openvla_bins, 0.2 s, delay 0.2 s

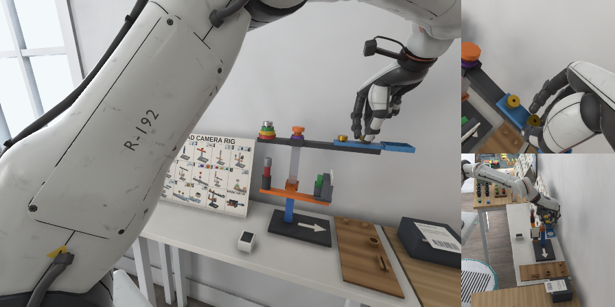R 376 -53 571, 0 94 34, 12 -34 93, 19, tips 28 44 176, 32 89 177, 1 79 178, -14 59 88, -30 57 80. Camera 481, 1 -95 -31

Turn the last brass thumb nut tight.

128 128 128 128 128 128 28 127 131 128 128 125 128 130 127 128 128 128 128 128 128 128
